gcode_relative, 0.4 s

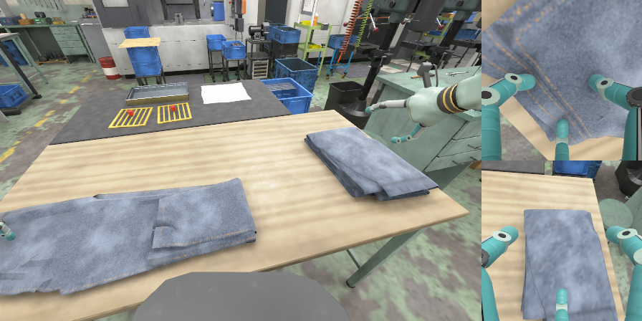R 620 -446 239, 74 6 -67, -16 -95 -27, 119, tips 0 -67 147, 59 34 146, -59 34 147. L 343 662 23, 5 -14 -99, 29 -95 15, 77, tips 0 46 146, 40 -22 146, -41 -23 146. Base. Head 0 41. Camera 108 0 518, 75 0 -66, 0 -100 0

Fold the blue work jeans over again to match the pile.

T1 G91 G1 X0.2 Y0.7 Z0.2 A0.0 B0.0 C0.0 S119.5
T2 G91 G1 X0.1 Y2.4 Z-1.0 A0.0 B0.0 C0.0 S12.8
T2 M100 (thumb) 0.0 -29.7 -6.3
T2 M100 (index) -32.5 18.9 -9.4
T2 M100 (middle) 32.6 19.2 -9.3
